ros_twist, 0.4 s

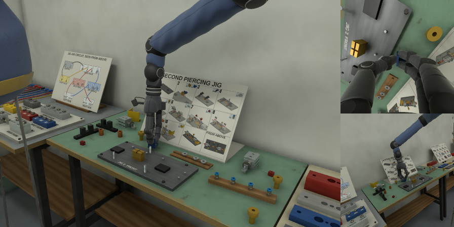R 647 -266 46, -14 -1 -99, 99 6 -15, 0, tips 0 -11 175, 15 11 178, -15 11 177. Base. Camera -317 -604 521, 91 25 -34, 27 -96 2

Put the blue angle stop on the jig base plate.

twist: {linear: {x: -0.001, y: 0.001, z: -0.008}, angular: {x: 0.00, y: 0.00, z: 0.00}}
gripper: {position: 0.000}
thumb: {thumb_x: 0.000, thumb_y: 0.000, thumb_z: 0.000}
index: {index_x: 0.000, index_y: 0.000, index_z: 0.000}
middle: {middle_x: 0.000, middle_y: 0.000, middle_z: 0.000}
cmd_vel: {linear: {x: 0.000, y: 0.000}, angular: {z: 0.000}}
